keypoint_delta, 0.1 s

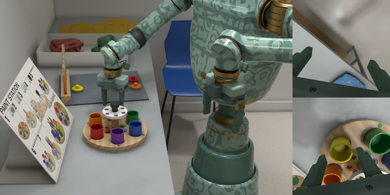R -117 753 1444, -1 100 -2, 93 0 -36, 59. L 216 571 1013, -1 100 0, 54 0 -84, 110. Base. Camera 843, 1 45 89, 100 -1 0

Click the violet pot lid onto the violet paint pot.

R500455517507501500493501502 L500500500 B500500500
